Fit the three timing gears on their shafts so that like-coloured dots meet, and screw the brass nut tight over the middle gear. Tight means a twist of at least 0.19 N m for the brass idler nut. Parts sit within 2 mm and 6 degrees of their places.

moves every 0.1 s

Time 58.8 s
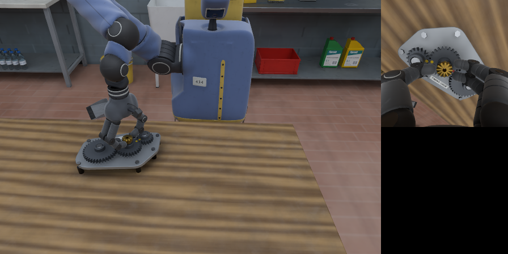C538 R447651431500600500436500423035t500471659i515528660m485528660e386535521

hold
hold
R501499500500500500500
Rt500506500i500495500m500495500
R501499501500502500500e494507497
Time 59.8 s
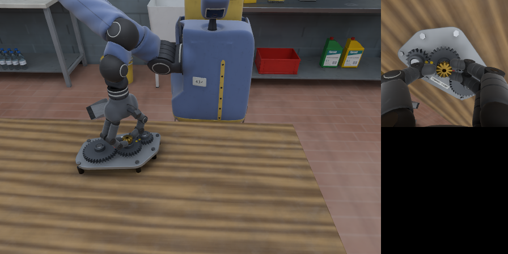C538 R447651431501600500430501428027t500471659i515520660m485521661e381540518

R501498501500509501500t500506498i500498498m500497498e489515492
R501499501500514500500t500510496i500494497m500494496
R501498501500520500500t500511495i500492496m500492495
R501498501500527500500
R501498501500538500500t500512496i500491497m500491497
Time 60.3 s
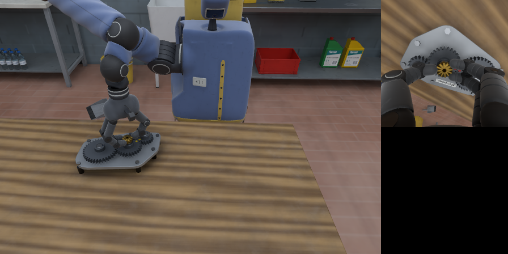C538 R447651431500600500411500454023t500474658i515519659m485519659e377545516

R501498501500545500500e495507496
R501498501500547500500t500511495
R501498501500546500500i500491496e498502499
R501499501500546500500e500500500
R501499501500547500500
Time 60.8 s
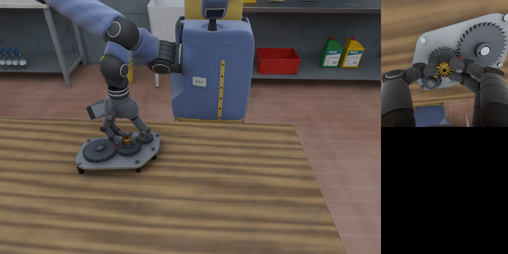C538 R447651431500600500407500536022t500475659i515519660m485519660e376547515

R501498501500547500500e495507497
R501499501500547500500
R501499501500547500500e495507497
R501498501500548500500
R501498501500547500500
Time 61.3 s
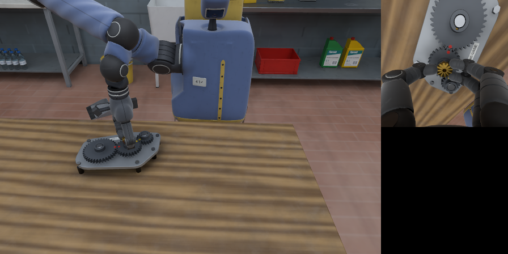C538 R447651431500600500469500595022t500474659i515519660m485519660e374550513

R501499500500547500500e494508497
R501498500500547500500
R501498501500547500500e496507497
R501499500500547500500
R501498500500548500500e495507497
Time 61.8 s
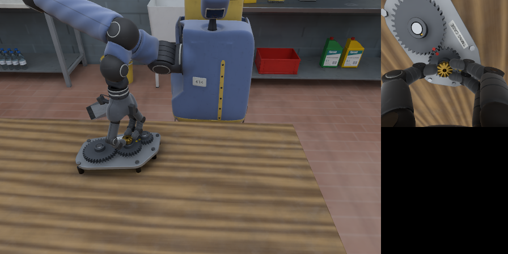C538 R447651431500600500553500585022t500475658i515519660m485520660e372553511

R501498500500548500500
R501498500500547500500e496506498
R501498500500546500500
R501498500500546500500e497505498
R501499500500546500500e502494504
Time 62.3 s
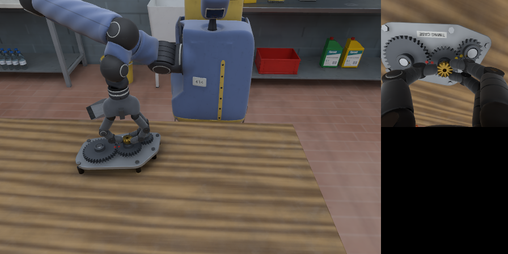C538 R447651431500600500599500513023t500475658i515520660m485520660e371556510

R501498500500546500500e504492505
R501498500500547500500
R501499500500547500500e496506498
R501498500500547500500
R501498500500547500500e496505498
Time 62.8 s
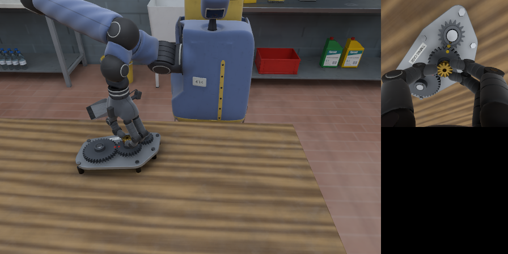C538 R447651431500600500574500432022t500475658i515519660m485519660e371555510

R500498500500547499500
R500498500500546500500e499501500
R500499500500546500500e501498501
R501498500500542500500e504492504
R500498500500535499500e505490507
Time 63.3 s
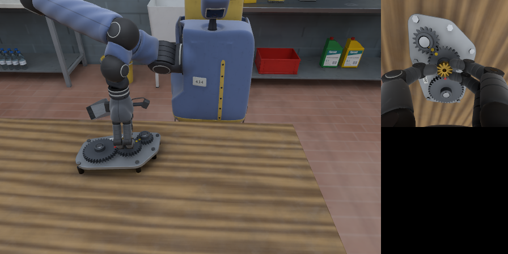C538 R447651431500600500498500400022t500474658i515519660m485519660e372554511

R501498501500523500500
R500498501500510500500
hold
hold
R501498501500500500500
hold
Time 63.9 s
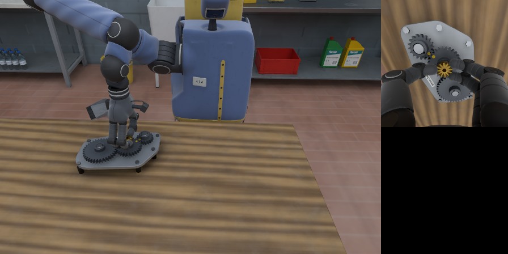C538 R447651431500600500477500403022t500474658i515519660m485519660e373552512

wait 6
Rm500492496
R501498501500498500500t500505498i500496498m500496498
R501498501500495500500t500499500i500500501m500500501
R500498501500493500500t500498500i500501500m500501500
R501499501500490500500t500497500i500503500m500503500
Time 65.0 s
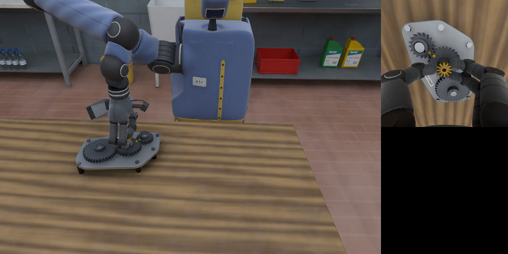C538 R447651431500600500483500401026t500472659i515521661m485520661e373552512

R501499501500483500500t500497499i500504499m500504499
R501499501500474500500t500495500i500507499m500508499e501498502
R501498501500464500500t500498500
R502498501500456500500t500501500i500504500m500504500e502496503
R501499501500453500500
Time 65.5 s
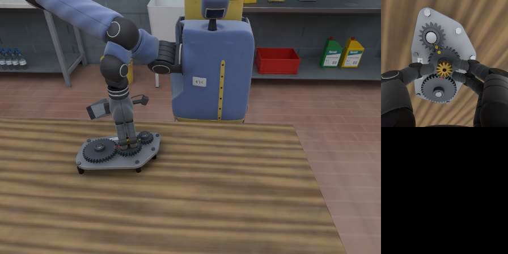C538 R447651431500600500537500407037t500469658i515528660m485528660e374550513

R501499500499452500500e503495503
R501499500499452500500
R501498501500452501500e504494503
R501498501500452501500
R502498501500453500500e503494503
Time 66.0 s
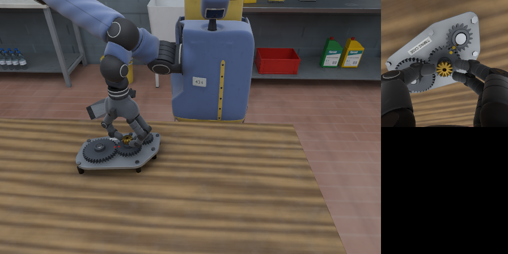C538 R447651431500600500596500471036t500470658i515528660m485528660e376547514

R501499501500453500500
R501499501499452500500e503494504
R501499501499452500500
R501498501500452501500e505494504
R501498501500452501500
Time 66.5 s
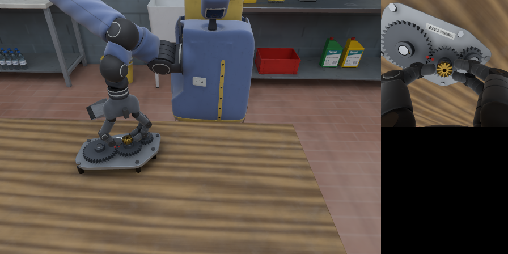C538 R447651431500600500582500557036t500470658i515528660m485528660e379543517

R501498501500452500500e505494504
R501498501499452500500
R501499501499452500500e504494503
R501499501500452500500
R501498500500452500500e507492503
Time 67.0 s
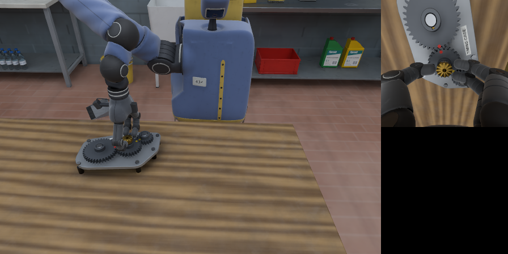C538 R447651431500600500506500600036t500470658i515528660m485528660e382539519

R501499500499453500500
R502498501499452500500e506493504
R501499502500452500500
R501498501500452501500e507493504
R501499501499452500500e508492504
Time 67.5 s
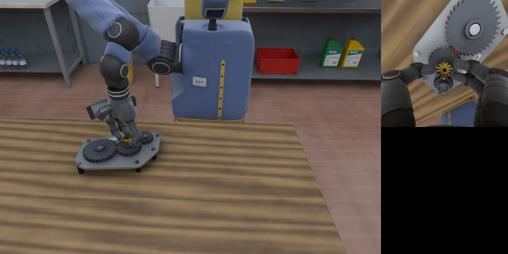C538 R447651431500600500426500567036t500470658i515528660m485528660e386534521

R501498501499452500500
R501498501499453500500
R501499501500453500500e509493503
R501499501500452500500
R502498501500452500500e504497501
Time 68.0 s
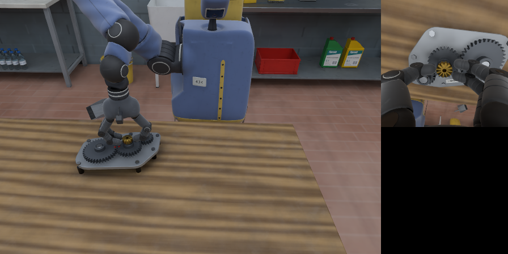C538 R447651431500600500401500484036t500470658i515528660m485528660e391529524

R501498501499452500500e499501499
R500499501499457500500e491509495
R501499501500465500500e479520489
R501499501500478500500e480521489
R501499500500491501500
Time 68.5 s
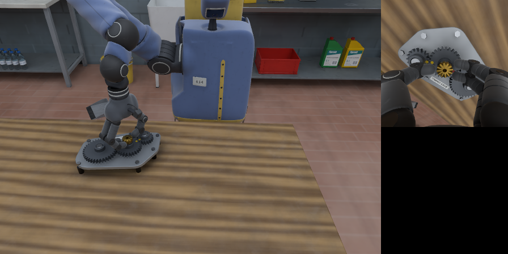C538 R447651431501600500435500424036t500470658i515528660m485528660e386535521

R502498501500498501500
hold
Rt500502500m500499500
R500499501500502500500t500507500i500495500m500495500e493507497
R500499501500504500500t500506500e490511495
